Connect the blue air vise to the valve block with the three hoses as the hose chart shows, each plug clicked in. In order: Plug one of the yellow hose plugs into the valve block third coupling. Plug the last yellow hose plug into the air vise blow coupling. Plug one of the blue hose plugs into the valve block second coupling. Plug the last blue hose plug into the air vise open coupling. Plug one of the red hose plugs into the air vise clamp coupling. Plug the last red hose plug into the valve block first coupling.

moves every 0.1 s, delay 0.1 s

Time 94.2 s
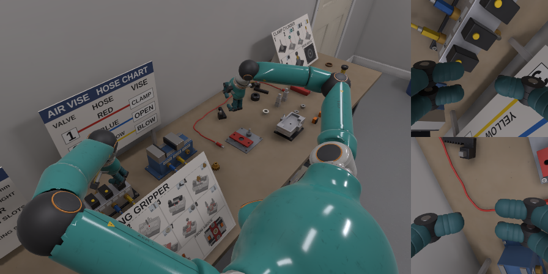C542 R523673497477588542527548416026t500478629i512521630m488521630e609628455 L418672395475592531404472506026t500522629i512479631m488479631e441593308

R499500500489541520500 L500500500513454485500
R500500500489540519500 L499500500513456485500
R500501500490535517500 L500500500511462487500
R500499500493527513500 L500499500509471491500
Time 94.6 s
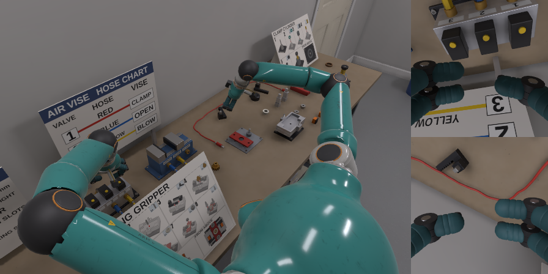C542 R523673497477588542461532414026t500478629i512521630m488521630e609629455 L418672395475592531420498440026t500522629i512479631m488479631e441593308

R500500500496515507500 L500500500505484495500
R500500500
hold
L500500500500500500500
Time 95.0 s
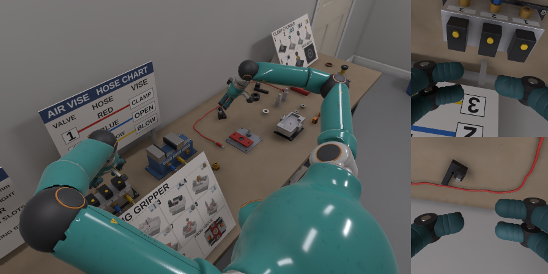C542 R523673497478588542436520426026t500478629i512521630m488521630e609630455 L418672395475592531440510421026t500522629i512479631m488479631e442592308

hold
hold
B500498500
B500496500
B499494500
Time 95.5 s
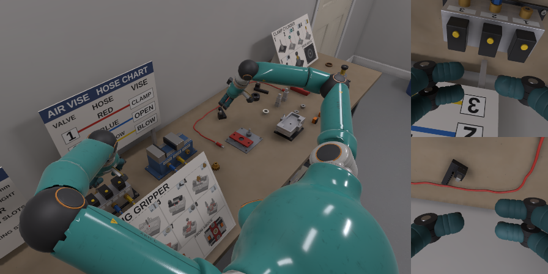C542 R523673498478588543437520425026t500478629i512521630m488521630e609630456 L418672395475592531440510421026t500522629i512479631m488479631e442592308

B499492501
B499489501
B498486501
B498484501
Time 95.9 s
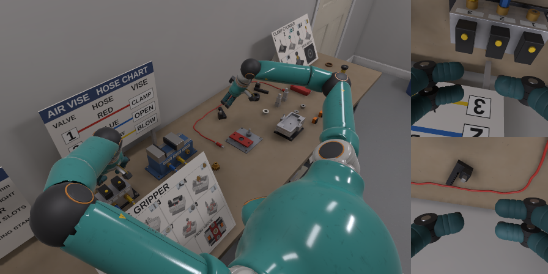C542 R526673500478588543437520425026t500478629i512521630m488521630e611630458 L421672398475592531440510421026t500522629i512479631m488479631e445592310

B498482501
B498479501
B497477501
B497476501
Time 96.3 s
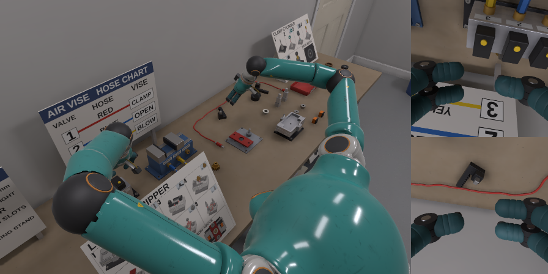C542 R532673506477588542437520425026t500478629i512521630m488521630e617630463 L427672403475592531440510420026t500522629i512479631m488479631e451592315

B497474502
B497471502
B497470502
B496468502
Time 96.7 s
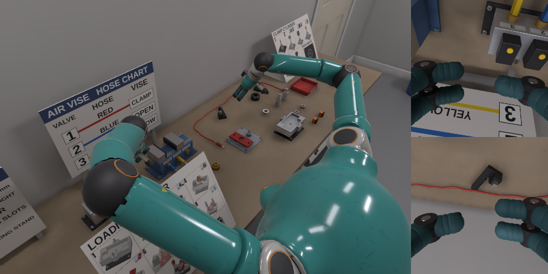C542 R540673514477588542437520425026t500478629i512521630m488521630e625630471 L436672410474592531441510420026t500522629i512479631m488479631e460592322

B496467502
B496465502
B496464502
B496464502
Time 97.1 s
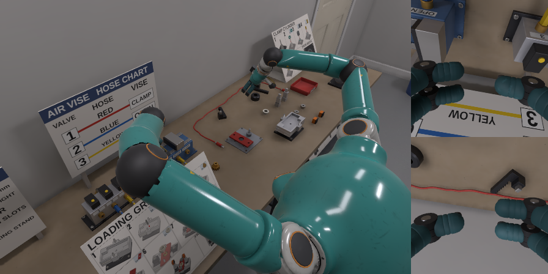C542 R551673523477588542438520424026t500478629i512521630m488521630e635630481 L447672419474592531441510420026t500522629i512479631m488479631e471592331

B496463502
B496461502
B496461503
B495460503
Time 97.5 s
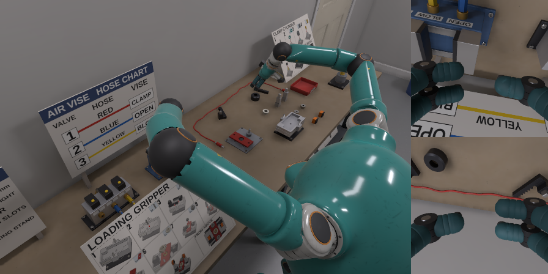C542 R562673534477588542438520424026t500478629i512521630m488521630e647630493 L459672430474592531442510419026t500522629i512479631m488479631e483592342

B495460502
B496460502
B496461502
B495461503
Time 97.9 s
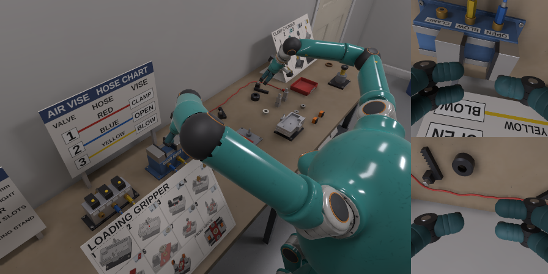C542 R574673546476588542439520423026t500478629i512521630m488521630e659630505 L472672441474592530442510419026t500522629i512479631m488479631e496592353

B495461503
B496462502
B496462502
B496463502
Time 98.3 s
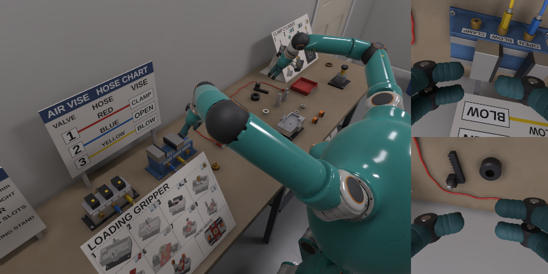C542 R585673557476588542439520423026t500478629i512521630m488521630e670630517 L484672451473592530443510418026t500522629i512479631m488479631e509592364

B496464502
B496465502
B496467502
B496468502
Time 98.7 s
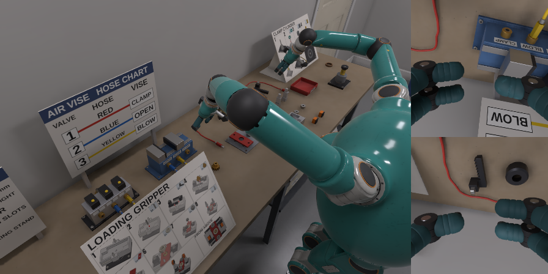C542 R595673568476588541440520423026t500478629i512521630m488521630e681630529 L495672461473592530444510418026t500522629i512479631m488479631e521592374

B497469502
B497471502
B497473502
B497475502
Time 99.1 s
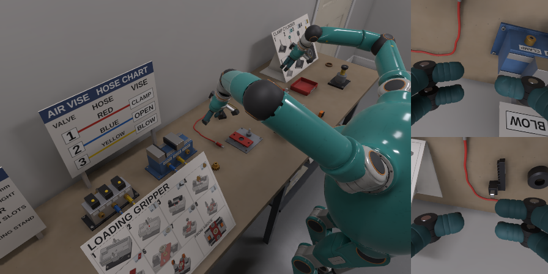C542 R604673577475588541440520422026t500478629i512521630m488521630e690630538 L504672470473592530444510418026t500522629i512479631m488479631e531592383

B497477501
B498479501
B498482501
B498484501
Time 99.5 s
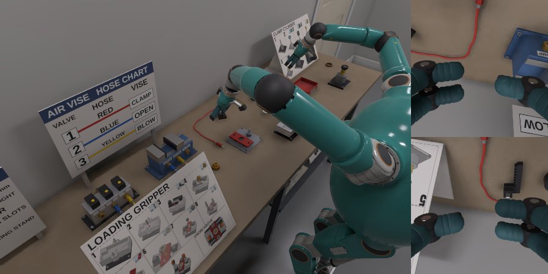C542 R611673584475588541441520422026t500478629i512521630m488521630e697630546 L511672476473592530444510418026t500522629i512479631m488479631e539592390

B498486501
B499488501
B499491500
B499493500
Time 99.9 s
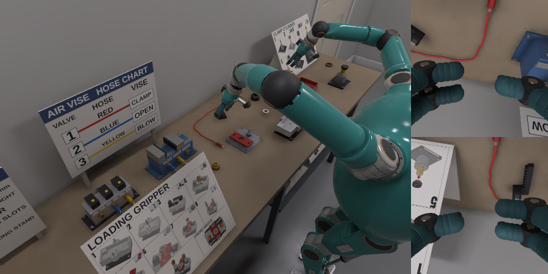C542 R614673588475588541441520422026t500478629i512521630m488521630e701630550 L515672480473592530445510417026t500522629i512479631m488479631e543592394

hold
B500499500
hold
hold
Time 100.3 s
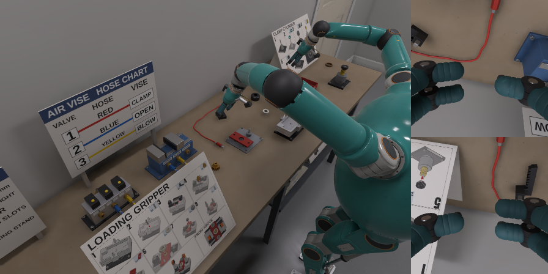C542 R615673589475588541441520422026t500478629i512521630m488521630e703630551 L516672480473592530445510417026t500522629i512479631m488479631e545592395

hold
hold
R500504500498501499500 L500506499499500499500t500503500i500497500m500497500
R500510501496501498500 L500513498498500499500
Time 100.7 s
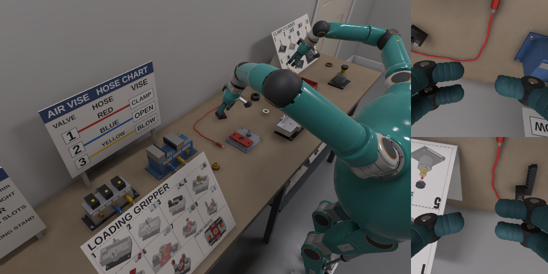C542 R615673589475588541441520422026t500478629i512521630m488521630e703630551 L516672480473592529445510417026t500522629i512479631m488479631e544592395

R499519501493502497500 L500524496497501498500m500498500
R500526502490503496500 L500532495496501497500
R500528502490504496500 L499536494495501497500
R499527502490504496500 L500534494496501497500
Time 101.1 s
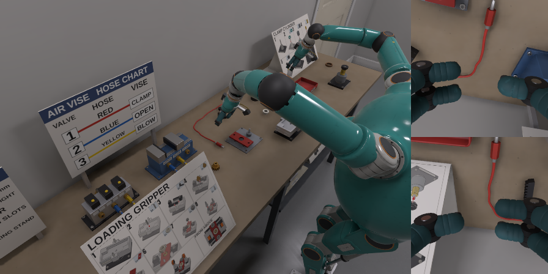C542 R615682589481593531439513422026t500478629i512521630m488521630e699633553 L516684479477594525444508417032t500525629i512476631m488476631e542596398

R499524502491503496500 L500530495497501497500
R500519501493502496500 L500524496497501497500
R501513500495502497500 L500516497
R500508500497501499500 L500510498498500499500
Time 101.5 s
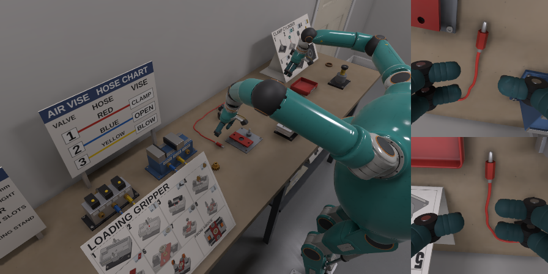C542 R615692589487597520436507424026t500478629i512521630m488521630e694638554 L516696476481596520443506418032t500525629i512476631m488476631e539602401

R500504501 L501505499
L501502500
R500500500
hold
R500501500
R499504500499501499500 L499503501499499499500
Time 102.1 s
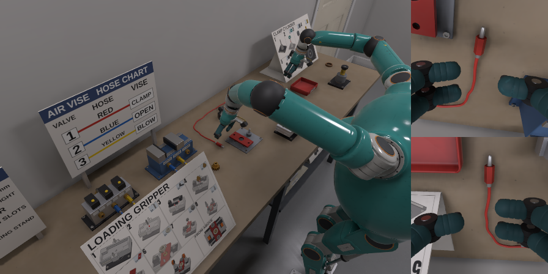C542 R615694590488598518436506424026t500478629i512521630m488521630e693639554 L516698476481596519443505418032t500525629i512476631m488476631e539604402

R498509500497501498500 L498507503498497497500
R495518501495500497500 L496512505496495495500
R494525501493501495500 L494516506495494493500
R493529501492501494500 L494519506494493492500
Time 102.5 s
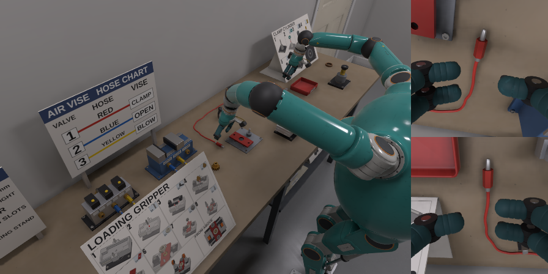C542 R614698590491599514435505424026t500478629i512521630m488521630e689641555 L515700477485598515447505415032t500525629i512476631m488476631e538607405

R492529501492501495500 L494519506494493492500
R494527500494501496500 L495517506494493494500
R496525500496501497500 L496516505495494495500
R498521500497500498500 L497518503496496496500
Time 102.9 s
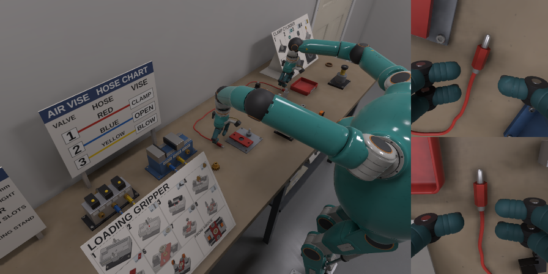C542 R611710590498600503434501425026t500478629i512521630m488521630e679648555 L513709480495600504457502410032t500525629i512476631m488476631e538617414

R499519500 L498521502498498497500
R500516500 L499520501499499499500
R501513500 L500516500
R500508500 L500512500
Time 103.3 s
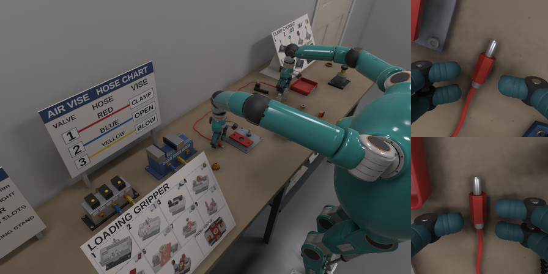C542 R611719590500600500434500425026t500478629i512521630m488521630e676652554 L512717480500600500460500408032t500525629i512476631m488476631e538626419

R500505500 L500508500
R500503500
Rt500499500
Lm500499500
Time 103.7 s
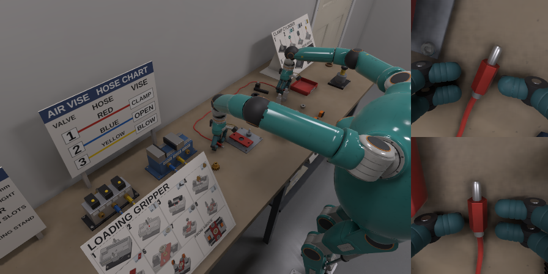C542 R611721590500600500434500425026t500478629i512521630m488521630e675653554 L512720481500600500461500408031t500525629i512476630m488477630e538628420

Rt500505501i500497501m500496501 Lt500494500i500504500m500504500
Ri500496501
Ri500496501m500496501 Lm500504500
Rt500503500i500495500m500495500 Li500504501m500504501
Rt500502500i500495500m500495500 L500502500t500498501i500504501m500504501
